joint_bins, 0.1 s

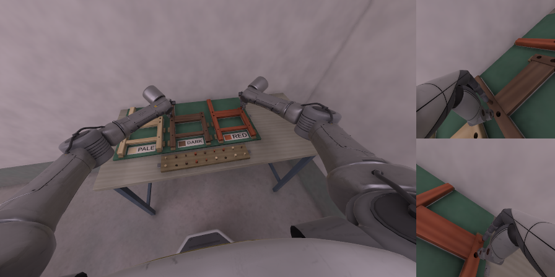R joints 58 44 -60 58 52 -47 39, 848 -376 61, 0 0 -100, 100 -8 0, 10, tips 15 32 134, 17 69 135, 6 47 80, -11 43 72. L joints 62 24 -61 60 41 -54 44, 846 102 62, 0 0 -100, -99 17 0, 9, tips 16 -32 134, 16 -69 136, 7 -47 80, -11 -44 72. Torso joints 755. Base. Camera 134 -15 637, 63 -11 -77, -17 -98 0

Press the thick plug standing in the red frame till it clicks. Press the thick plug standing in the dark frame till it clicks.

128 127 128 126 128 129 127 24 128 128 128 128 128 128 128 128 128 128 128 128 128 127 128 126 128 130 127 23 128 128 128 128 128 128 128 128 128 128 128 128 128 128 128 128
